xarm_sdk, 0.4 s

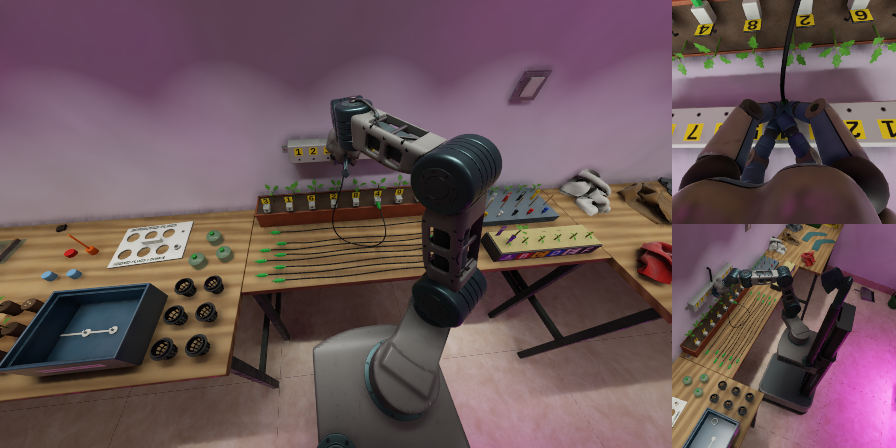R 670 35 291, 59 -7 -80, 65 63 42, 0, tips 0 -13 160, 14 0 160, 0 -2 153, -11 0 159. Base. Head -8 50. Camera 15 152 725, 64 -9 -76, -14 -99 0
arm.set_servo_cartesian([669.9, 35.4, 291.2, 152.1, 25.1, 121.7])
arm.set_gripper_position(0)
arm.move_thumb(0.0, -12.6, 160.0)
arm.move_index(13.6, 0.0, 160.0)
arm.move_middle(0.0, -1.6, 153.4)
arm.move_ring(-11.3, 0.0, 159.2)
base.move(0.0, 0.0, 0.0)
head.move(-8.1, 49.9)

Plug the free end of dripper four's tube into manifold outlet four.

arm.set_servo_cartesian([683.7, 34.1, 291.3, 149.1, 26.7, 120.1])
arm.move_thumb(0.0, 32.4, 121.0)
arm.move_index(-44.4, 0.0, 96.1)
arm.move_middle(0.0, -44.1, 102.4)
arm.move_ring(43.7, 0.0, 97.2)
